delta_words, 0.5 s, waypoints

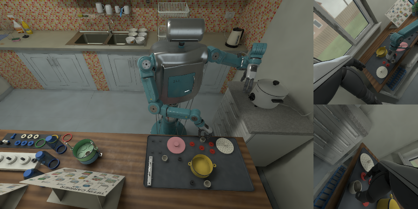R 345 931 520, -5 98 -17, 96 0 -30, 26, tips 15 18 125, 15 76 126, 7 43 74. L 554 589 695, 0 100 0, 24 0 97, 96, tips 15 12 123, 21 -106 124, 4 -106 125. Base. Camera 991, 0 74 67, 100 0 0

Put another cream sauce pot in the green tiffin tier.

R down 24 tipaway 0 open 4t500497500i500503500m500500499 L right 0 B500500500
